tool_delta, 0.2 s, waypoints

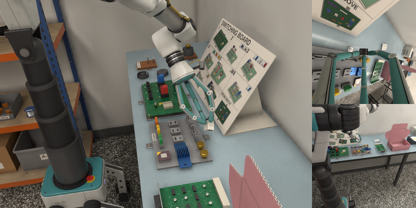R 105 550 749, 35 75 -55, -12 -55 -83, 16, tips 0 -22 198, 17 10 199, -1 1 198. Base. Camera 616, -5 53 84, 100 9 0

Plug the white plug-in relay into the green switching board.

R478482476491490454485t500509498i490490496m504497498 B500500500
